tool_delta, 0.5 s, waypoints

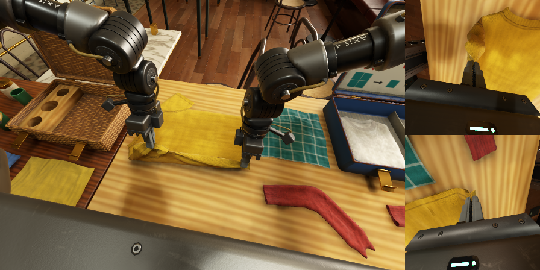R 130 489 238, -5 96 -27, -18 -27 -94, 4. L -157 444 280, -5 97 -24, 19 24 95, 3. Base. Head 10 55. Camera 554, 0 82 57, 100 0 0

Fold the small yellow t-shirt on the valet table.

R502496497494500500496 L498514496506500500499 B500500500
